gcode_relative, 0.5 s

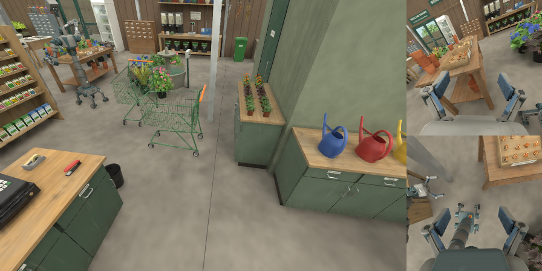R 324 -114 1279, 45 4 -89, 10 -100 0, 96. L 421 100 996, 25 -97 -7, -90 -21 -38, 96. Base. Camera -3666 2539 1985, 25 -74 -62, -94 -34 3

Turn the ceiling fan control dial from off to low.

T1 G91 G1 X-0.1 Y1.4 Z0.1
T2 G91 G1 X6.3 Y28.7 Z28.4 A6.8 B-6.1 C2.6 S96.0
M100 (base) -0.5 0.3 0.0
